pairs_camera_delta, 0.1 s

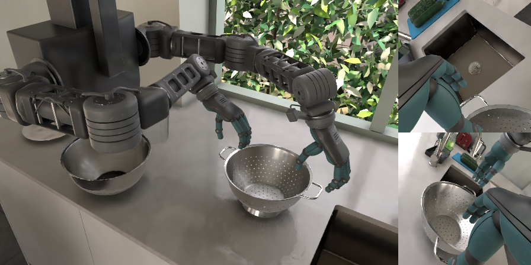R 97 17 956, 13 88 45, 77 20 -61, 72, tips 15 3 124, 21 90 126, 4 90 125, -12 91 122. L 282 106 813, -20 72 66, -75 -55 37, 72, tips 15 -3 125, 21 -90 126, 4 -90 125, -12 -91 122. Base. Camera 712, 0 -84 -55

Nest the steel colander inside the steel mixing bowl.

R: position x=-1 y=+3 z=+2 rotation rx=+0.1 ry=+0.0 rz=+0.0 grip=+1 thumb thumb_x=+0 thumb_y=-1 thumb_z=+0 index index_x=+0 index_y=+0 index_z=+0 ring ring_x=+0 ring_y=+0 ring_z=+0 | L: position x=+0 y=+3 z=+2 rotation rx=+0.0 ry=+0.0 rz=-0.1 grip=+1 thumb thumb_x=+0 thumb_y=+0 thumb_z=+0 index index_x=+0 index_y=+0 index_z=+0 middle middle_x=+0 middle_y=+0 middle_z=+0 ring ring_x=+0 ring_y=+0 ring_z=+0
